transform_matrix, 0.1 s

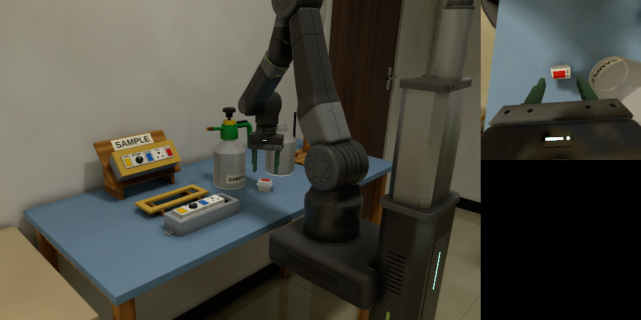R 415 -127 81, 0 1 -100, 84 54 0, 62. Base. Camera -470 839 548, 68 -66 -32, -69 -72 1
matrix: -0.538 0.843 -0.003 0.415 0.843 0.538 0.005 -0.127 0.006 0.000 -1.000 0.081; gripper: 0.062
base: 0.000 0.000 0.000

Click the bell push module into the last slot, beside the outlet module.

matrix: -0.537 0.844 -0.002 0.415 0.844 0.537 0.002 -0.127 0.002 -0.001 -1.000 0.074
